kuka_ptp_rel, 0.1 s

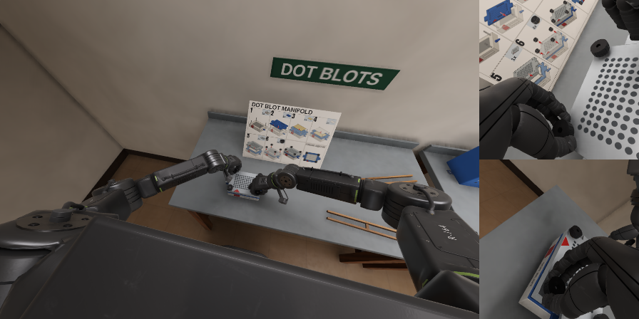R joints 58 29 -103 90 79 -31 -31, 402 -3 77, 0 -2 -100, 2 100 -2, 17, tips 13 25 105, 20 54 105, 5 56 105, -8 34 52, -17 33 47. L joints 26 37 -57 94 30 -46 20, 486 122 78, 0 0 -100, -85 53 0, 17, tips 13 -23 104, 20 -51 105, 5 -54 105, -9 -34 53, -18 -33 48. Torso joints 870. Base. Camera 122 16 748, 54 12 -83, 22 -98 0

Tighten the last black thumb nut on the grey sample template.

R: PTP_REL {A1 -6.69, A2 0.46, A3 6.59, A4 3.33, A5 -15.74, A6 -6.13, A7 16.52}
R: GRIP(2.7)
R: SET_thumb({thumb_x -0.2, thumb_y 0.9, thumb_z -1.0})
R: SET_little({little_x 0.1, little_y 0.0, little_z -1.1})
L: PTP_REL {A1 4.14, A2 -0.09, A3 -3.48, A4 -4.11, A5 15.66, A6 0.06, A7 -19.41}
L: GRIP(1.1)
L: SET_index({index_x 0.3, index_y 1.2, index_z 0.2})
L: SET_ring({ring_x 0.1, ring_y -0.2, ring_z -1.2})
L: SET_little({little_x 0.4, little_y 1.0, little_z -0.8})
